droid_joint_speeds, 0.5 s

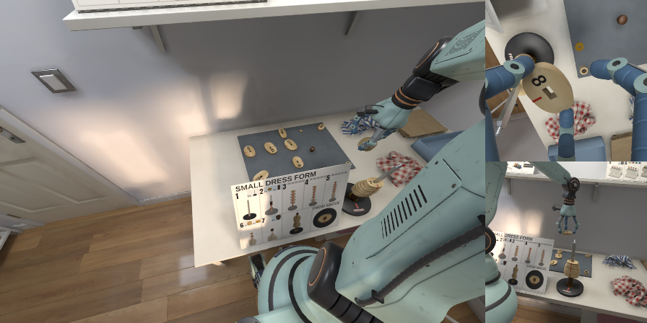R joints 46 7 105 10 61 -8, 320 -296 315, 8 2 -100, 74 -67 5, 66, tips 0 -44 146, 31 18 146, -38 23 146. Torso joints 285. Base. Camera 42 194 725, 55 -13 -82, -22 -97 0

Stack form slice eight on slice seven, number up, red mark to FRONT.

[0.50, -0.12, 0.07, 0.03, 0.09, 0.21, 0.64, 0.000, 0.000, 0.000, 0.000, 0.000, 0.000, 0.000, 0.000, 0.000, 0.000, 0.000, 0.000, 0.000]
